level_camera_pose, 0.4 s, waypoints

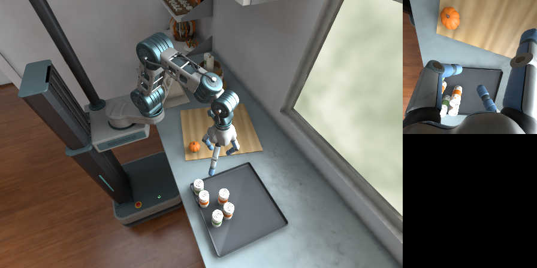R 66 701 480, -1 100 1, 94 1 -33, 54, tips 0 -36 157, 124 0 138, 0 36 158, -124 0 138. Base. Camera 1683, -1 78 63, 100 2 0
R517675370499600501594501467054t500500500i500500500m500500500r500500500 B500500500

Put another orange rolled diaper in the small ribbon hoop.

R519683329500600500581500441053m500500499
